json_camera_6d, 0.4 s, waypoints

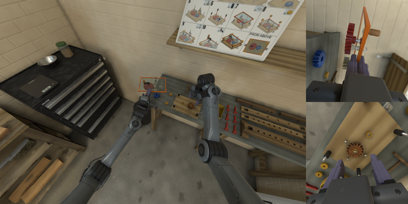R 296 -12 740, 3 51 86, -40 -78 48, 62. L -24 -86 774, 30 -79 53, 0 -56 -83, 6. Base. Head 0 56. Camera 708, 0 -56 -83
{"right": {"position": [0.296, -0.012, 0.740], "rotation": [-0.917, 0.356, -0.179, -0.397, -0.783, 0.478], "gripper": 0.062}, "left": {"position": [-0.024, -0.086, 0.774], "rotation": [-0.953, -0.251, 0.169, 0.001, -0.561, -0.828], "gripper": 0.006}, "base": [0.000, 0.000, 0.000], "head": [-0.002, 0.978]}

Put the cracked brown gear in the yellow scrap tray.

{"right": {"position": [0.298, 0.026, 0.795], "rotation": [-0.911, 0.344, -0.229, -0.413, -0.757, 0.506], "gripper": 0.062}, "left": {"position": [-0.025, -0.088, 0.773], "rotation": [-0.953, -0.251, 0.169, -0.003, -0.551, -0.834], "gripper": 0.000}, "base": [0.000, 0.000, 0.000], "head": [-0.002, 0.978]}
